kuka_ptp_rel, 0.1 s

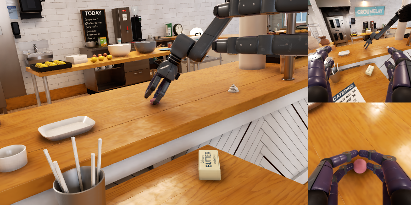R joints 74 137 -123 127 24 -23 158, 291 -691 953, 47 -33 -82, -57 -82 0, 0, tips 22 -12 170, 22 6 168, -22 27 175, -22 -26 175. L joints 35 46 -27 103 138 -77 16, 560 41 1242, -25 -97 -7, -96 25 -13, 151, tips 22 88 176, 22 -88 176, -22 -88 176, -22 88 176. Torso joints 765. Camera 925 255 1268, -54 -79 -29, -81 58 -8

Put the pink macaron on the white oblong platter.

R: PTP_REL {A1 -1.42, A2 0.31, A3 1.69, A4 0.81, A5 1.29, A6 -0.05, A7 -0.31}
R: GRIP(31.7)
